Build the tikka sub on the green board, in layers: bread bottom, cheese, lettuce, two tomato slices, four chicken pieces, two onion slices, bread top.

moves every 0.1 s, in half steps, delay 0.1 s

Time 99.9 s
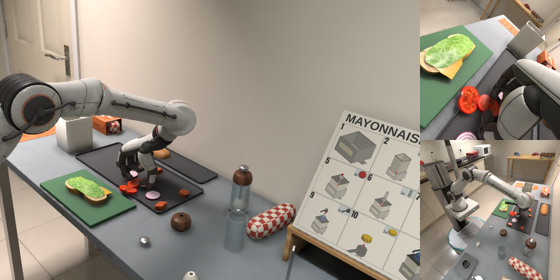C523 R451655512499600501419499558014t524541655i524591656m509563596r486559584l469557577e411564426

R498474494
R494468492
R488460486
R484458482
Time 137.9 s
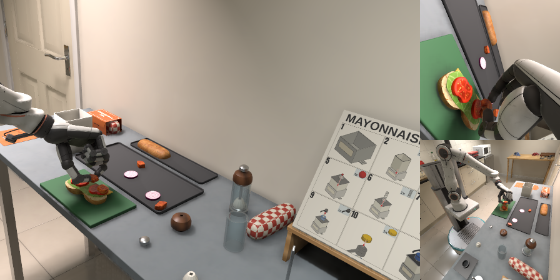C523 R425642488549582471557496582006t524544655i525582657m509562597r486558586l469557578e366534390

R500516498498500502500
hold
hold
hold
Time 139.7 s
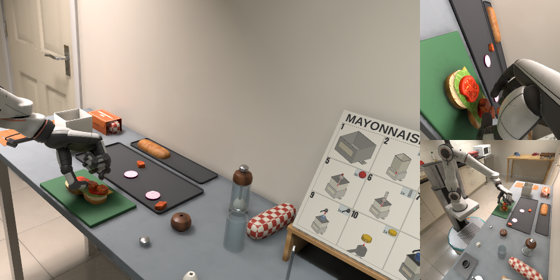C523 R425643488548582469557497582023t524536655i524598656m509562606r486557594l469555584e367534392

R532464560504510508500
R547482590506514512500
R557494608508518512500
R559506610510520512500
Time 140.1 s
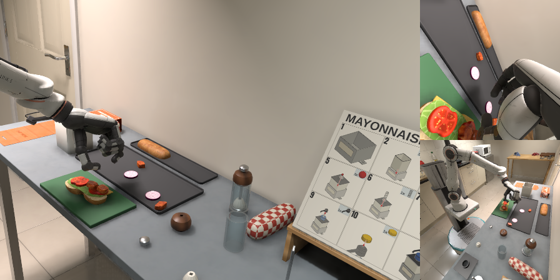C523 R432637504539586468564499576024t524535655i524598656m509562606r486557594l469555584e369536400

R557512612512520512500
R557520610514520510500
R555524604514520508500
R547524590512516506500
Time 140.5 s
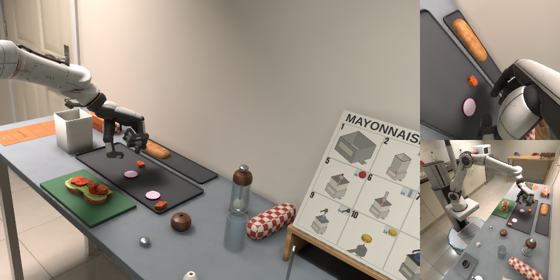C523 R445640529526592469576501565024t524535655i524598656m509562606r486557594l469555584e378548425

R538520568510512504500
R520510534508506502500
R506500510
hold
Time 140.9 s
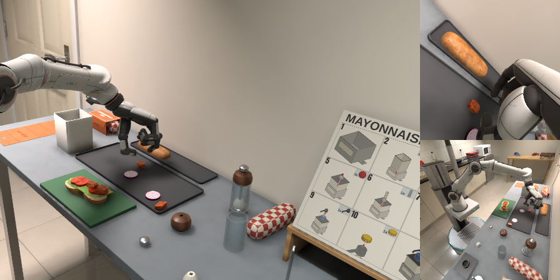C523 R451644541519594471581501559024t524535655i524598656m509562606r486557594l469555584e384561439

hold
R496518500504498496500
R492538502506498494500
R492548500
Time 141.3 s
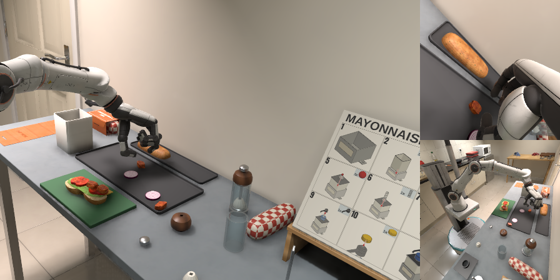C523 R451647542522594474580498559024t524535655i524598656m509562606r486557594l469555584e383561439

R496544498
R500534498502500498500
R500520498
R498506498
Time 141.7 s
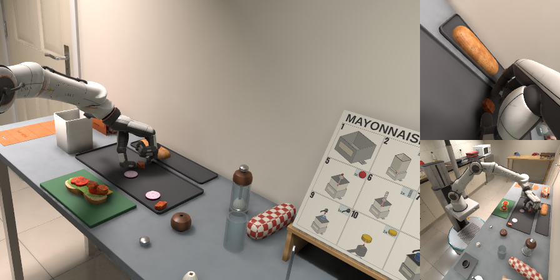C523 R450656542523594475580496559024t524535655i524598656m509562606r486557594l469555584e383562440

hold
R500500498
hold
Rt501503500i500497500
Rt501509500i501492500
Rt501512500i501488500
Ri501489500
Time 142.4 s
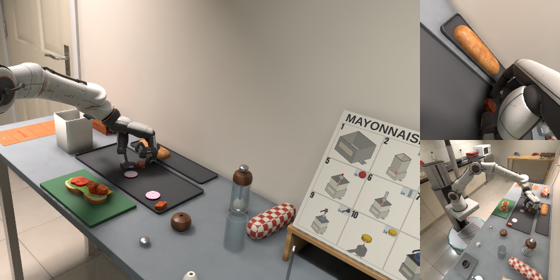C523 R450657542523594475580496559018t524539654i524595657m509562606r486557594l469555584e383562441

Rt500505500i500495500
Rt500494500i500499500
Rt500496499i500496499m500500497r500500498l501500498
Rt501498500i501495499m500500495r500500496l501501496
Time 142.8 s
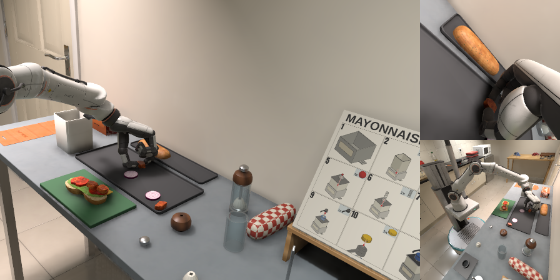C523 R450656542523594475580496559008t524545655i525587657m509562605r486557594l469555584e383562441

Rt501501500r500500496
R500496496t501502500i501497499m500500496r500501496l500501497
R500490496i500497500m500500497l500501498
R500484498t500502500m500500497r499501497l500500498
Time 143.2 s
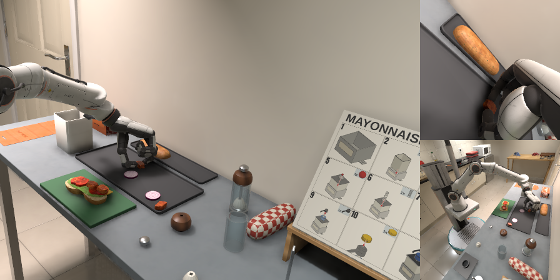C523 R450656542523594475580496559009t524543654i526584656m509562600r486557589l470557580e383562441

R500476498t500503499i500497499
R498470496i501497499
R496462492t500504499
R490456486i500497499
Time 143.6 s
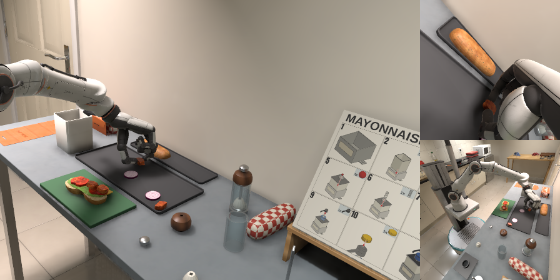C523 R450652542523594475580496559008t524543654i526583657m509562597r486558586l469557578e383561439

R486454478
R484454476i500496499
R486456476
R490466482
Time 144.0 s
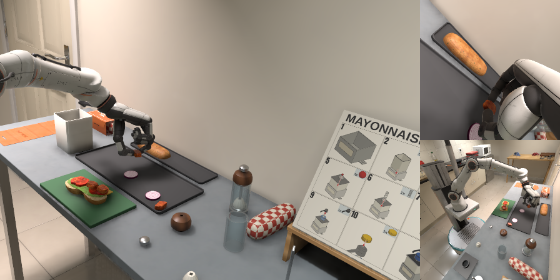C523 R447643538524594476580495560007t524543655i525583657m509562597r485558586l469557578e381555434

R494480488
R496492494
hold
R500496498
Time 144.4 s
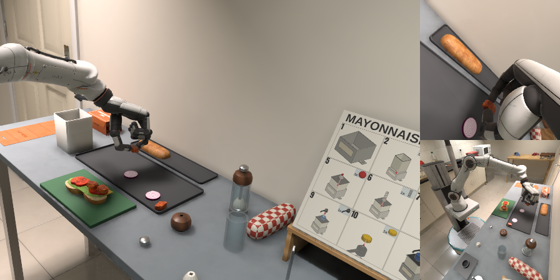C523 R446638536523594475580496560007t524543655i525582657m509562597r485558586l469557578e379553431

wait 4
R500496496
hold
hold
hold
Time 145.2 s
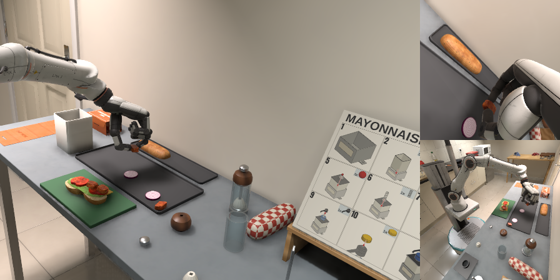C523 R446638536523594475580496559007t524543655i525582657m509562597r485558586l469557578e379553431

R480494468500492500500
R458488438500486500500
R442484416500482500500
R433490402498478502500
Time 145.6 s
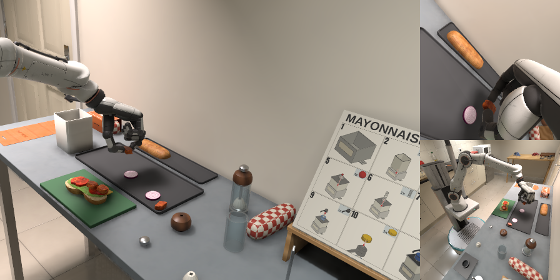C523 R440636528525594477576495565007t524543655i525582657m509562597r485558586l469557578e377547424

R429496392500478502500
R429502390500480502500
R427510392498480502500
R435518402496482502500
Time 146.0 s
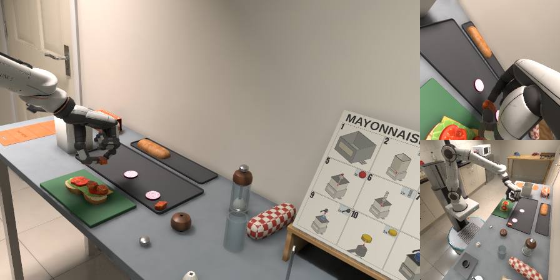C523 R424636505529594482564495577007t524543655i525582657m509562597r485558586l469557578e369536398

R456530432498488502500
R482540472498496502500
R496540492
R500530498
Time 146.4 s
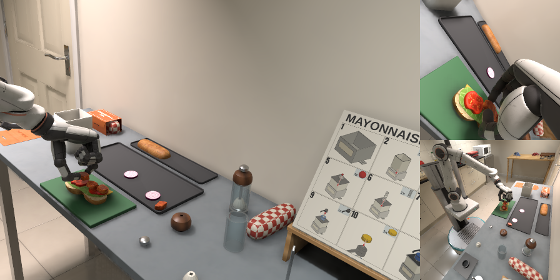C523 R416644494531594484558495582007t524543655i525582657m509562597r485558586l469557578e366533384

R502516498
hold
hold
hold
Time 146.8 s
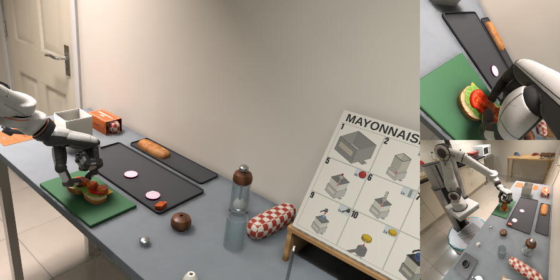C523 R416647494530594483558496581007t524543655i525582657m509562597r485558586l469557578e366534387

R500498498i500498498
Rt500499500i500504499m500500503r500500503l501500502
Rt500494500i499512499m500498505r500501505l501499505
Rt499492501i498514500m500498506r500501505l501499506
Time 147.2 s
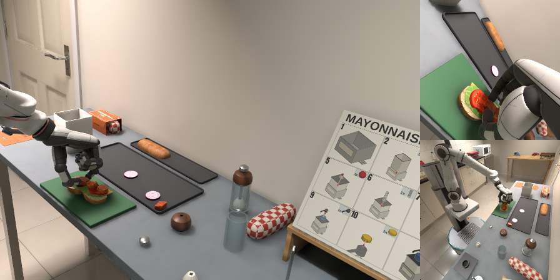C523 R416647494530594483558496581009t524543655i525585656m509561599r486558588l470557580e366534387

Rt499493500m500500503r500500503
Rt500497500m500502504r500499502
hold
Rr500499501
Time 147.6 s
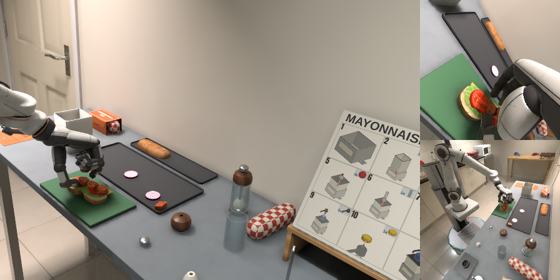C523 R416647494530594483558496581023t524535655i524598657m509561605r486558593l470556585e366534387

hold
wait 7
R502476498t500498500i500502500
R506454498500498500500
R534452496500492498500
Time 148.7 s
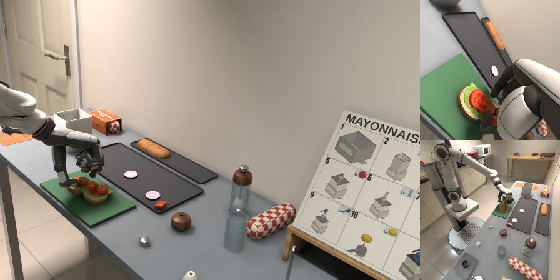C523 R416645494530594483558496581024t524535655i524598657m509562606r486557593l470556585e366534386

R566464494498484496500
R598480493496474492500
R616492491498468490500
R616502489500470490500
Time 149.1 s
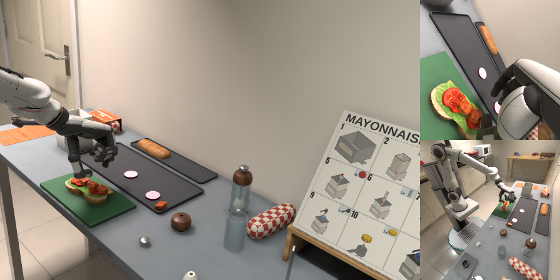C523 R430637493535593486547496588026t524533655i524600657m509562606r486557593l470556585e366533382

R608508491500472490500
R590512493500478490500
R574512492502484492500
R556508492504488494500
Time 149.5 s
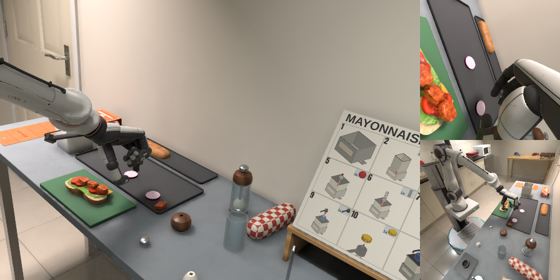C523 R453639492543590493528494596026t524533655i524600657m509562606r486557593l470556585e370534386

R540504494502492496500
R532504496502494496500
R528506496502494496500
R526506496502494496500
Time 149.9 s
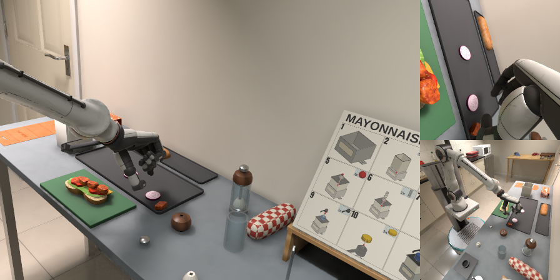C523 R463640491547588497521492597026t524533655i524600657m509562606r486557593l470556585e374534389

R524508496502494498500
R520510496500494498500
R518510498502496498500
R518508498502496498500
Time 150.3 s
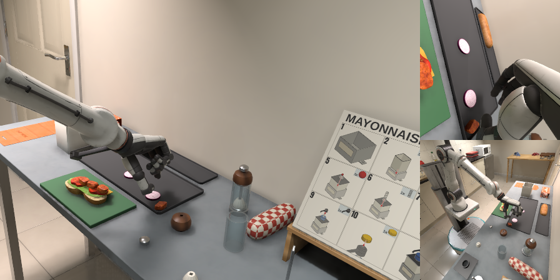C523 R469643491549587499517492598026t524533655i524600657m509562606r486557593l470556585e377535391

R518510498502496498500
R518510498502494498500
R518508498502494498500
R518508498502496498500
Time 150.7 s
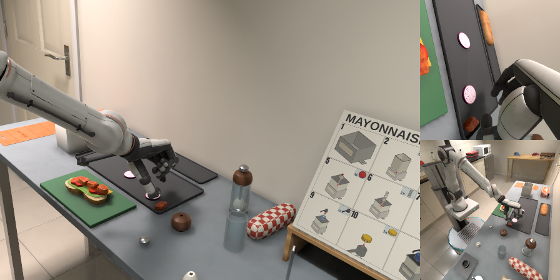C523 R473645490550587500514491599026t524533655i524600657m509562606r486557593l470556585e380536393

R512512500502498498500
R504516500
R500518500502500498500
R500516500
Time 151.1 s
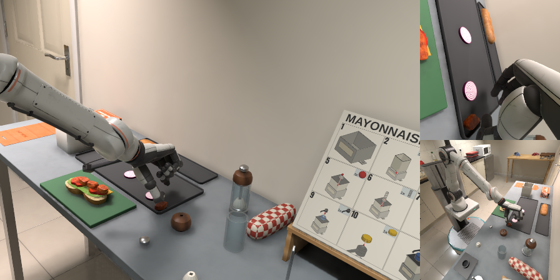C523 R476649490550587502513491599026t524533655i524600657m509562606r486557593l470556585e383537395

R500512502
R500510506
R502504514
R502500522
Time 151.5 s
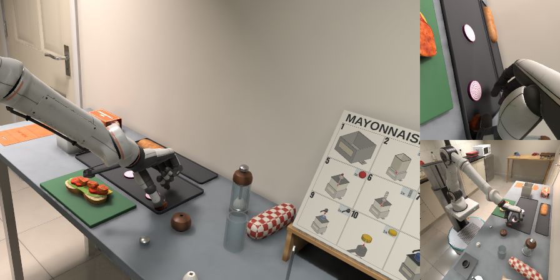C523 R476652491550586502513490599026t524533655i524600657m509562606r486557593l470556585e385538397

R504500524
R504498524
R504490520
R504484514
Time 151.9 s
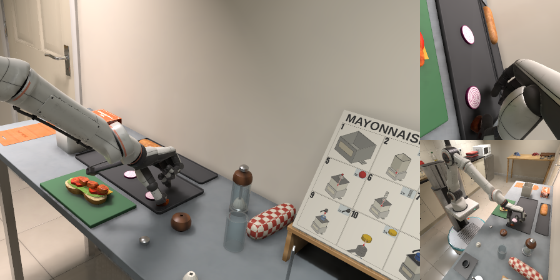C523 R477653496551586502513491599026t522533654i524600657m509562606r486557593l470556585e386539400

R504482500500500500500
R500482490498502500500
R498484486496502498500
R498486486
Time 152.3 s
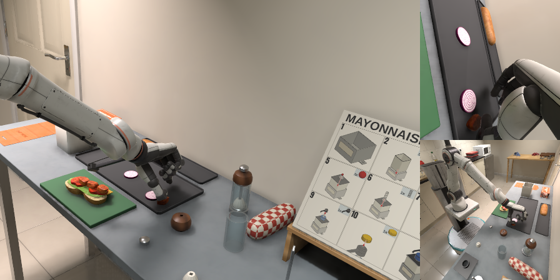C523 R477650497551586501513491599026t524533655i524600657m509562606r486557593l470556585e386539400

R498488486496502500500
R498490486496502500500
R496492484494502500500
R498494482494504500500e492496494
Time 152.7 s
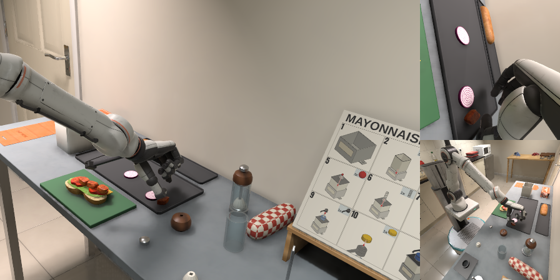C523 R477648495553585500514492599026t524533655i524600657m509562606r486557593l470556585e384538398

R498492482494504498500
R498488474494504498500
R500472470494506496500
R500486474494504496500
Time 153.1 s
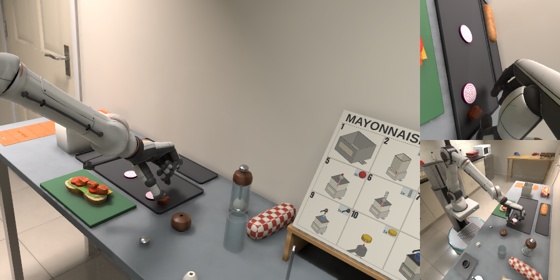C523 R477647493553585498514494599026t524533655i524600657m509562606r486557594l470556585e382537397

hold
R502496490
R502498496498502500500
hold
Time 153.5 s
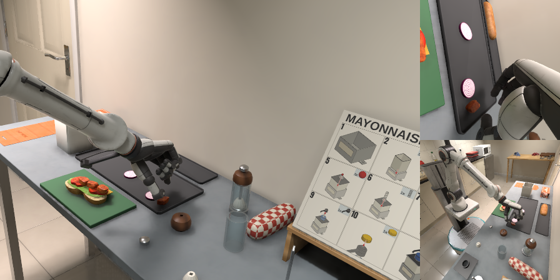C523 R476645490554584495515496599026t524533655i524600657m509562606r486557594l470556585e381536395

R500498498
hold
hold
R498504498500498500500
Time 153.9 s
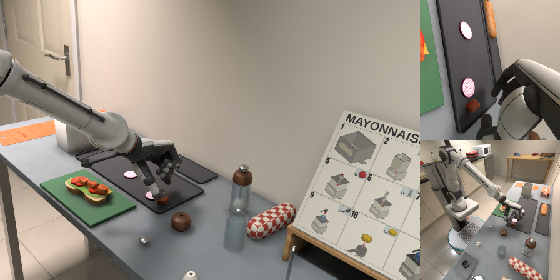C523 R476645490554584494516497599026t524533655i524600657m509562606r486557594l470556585e381536395

R496512496
R496516496500498500500
R496514496500496500500
R496512498
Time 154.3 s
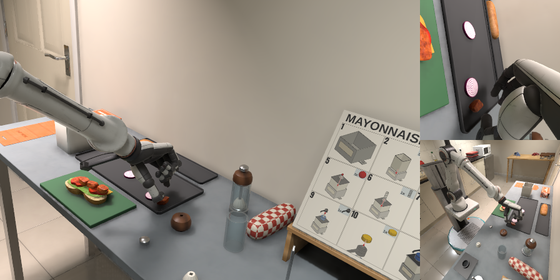C523 R476648489554584494515497599026t524533655i524600657m509562606r486557594l470556585e381537396

R496512498502496500500
R498508498
hold
hold
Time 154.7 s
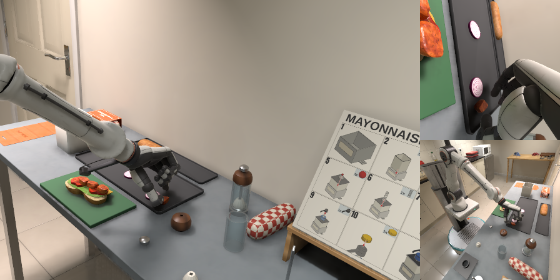C523 R476651489555584495513497599026t524533655i524600657m509562606r486557594l470556585e382537396

hold
R498498498500500500500t500507500i500495500
Rt501512500i501490500
R500498498t501513500i502488500
Ri501489500
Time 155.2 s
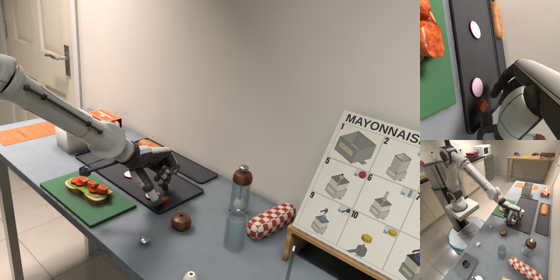C523 R475651489555584495513497599017t524540655i524594657m509562606r486557594l470556585e382537396

Rt500504500i501494500
Rt499503500i500497500
Rt500495499i501497499m500500498r500500499l500500499
Rt500497500i500499500m499500500r500500501l501500500
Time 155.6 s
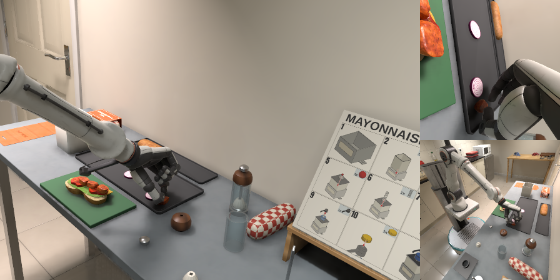C523 R476651489555584495513497599003t524549655i525585657m509562606r486557594l470556585e382537396

R498496498t500499500i500499500r500500501l501500500
R498492500t500504499i500498499m500500499r500500499l500500499
R500486500t500504500i499500500m501500500r500500499l499500500
R500482500500502498500m500500501r500500501l500500501
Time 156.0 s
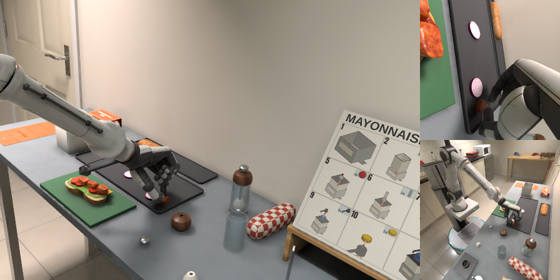C523 R475650489555584495513497599004t524547654i526583657m508562605r486557594l470556584e382537396

R498476498i500501500r500500501l501500501
R496468498
R492462500
R484456502
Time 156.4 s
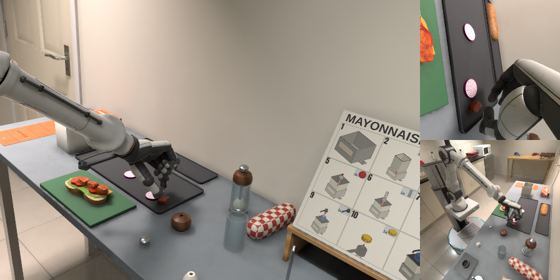C523 R475645490555583495514497599002t525549655i526584657m509561606r486557594l470556585e380536394

R476454502
R472450502
R476458500
R482470500
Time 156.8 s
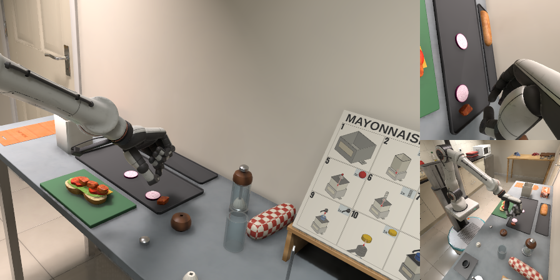C523 R470635490555583495514497599002t525550655i526584657m509561606r486557594l470556585e375534389

R490484500
hold
hold
hold
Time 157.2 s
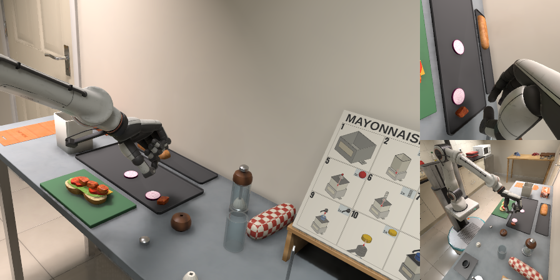C523 R468631491555583495514497599002t525550655i526584657m509561606r486557594l470556585e373534387

R504508496500500506500t500496500i499505500
R510516496502500514500t499490500i498510500
R514522496502498518500t499485500i498514500
R516522496504498520500t499488501i498511500
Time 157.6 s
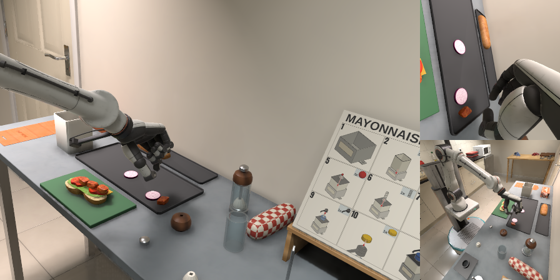C523 R469634490549587495514497599013t524542655i524591657m509562606r486557594l470556585e374534389

R516524496504500520500i499506500
R518526496504500520500t500498500
R516530496504500518500
R514528496504500516500t500500499
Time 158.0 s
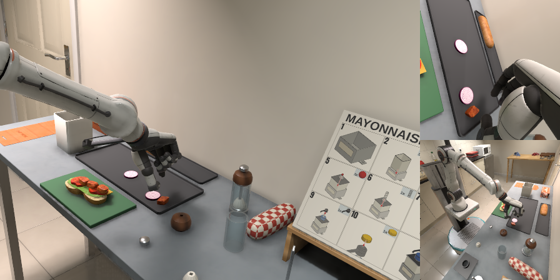C523 R473641490536593498514497599026t523533655i523600657m509562606r486557594l470556585e381536393

R510530496502498512500
R506530496502500510500
R504532496502500506500
R502530498
